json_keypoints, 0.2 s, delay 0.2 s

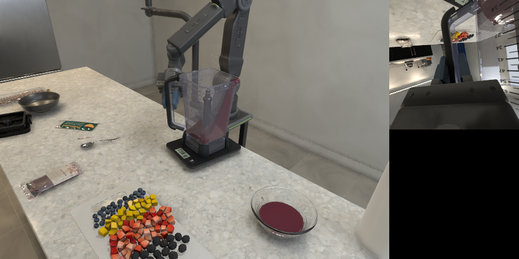R 338 46 166, 60 51 -61, -61 79 5, 22. Camera 831 680 526, -60 -63 -50, -73 69 1
{"arm": {"points": [265.7, -15.1, 239.6, 350.9, 29.6, 164.9, 325.5, 62.3, 167.0]}}

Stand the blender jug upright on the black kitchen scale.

{"arm": {"points": [265.2, -15.7, 238.9, 343.7, 37.9, 164.8, 331.0, 54.2, 166.1]}}
